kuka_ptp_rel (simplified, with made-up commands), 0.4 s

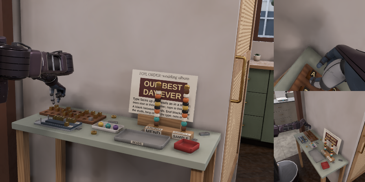R joints 83 -12 -103 56 -125 62 -107, 577 184 49, -1 0 -100, 99 15 -1, 14, tips 13 21 104, 13 58 105, 6 36 62, -8 34 56, -18 33 50. Torso joints 636. Base. Camera -541 -975 462, 83 51 -21, 53 -85 5

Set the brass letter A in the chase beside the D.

PTP_REL {A1 -0.55, A2 -0.15, A3 -0.18, A4 -0.63, A5 -0.31, A6 -0.48, A7 -0.10}
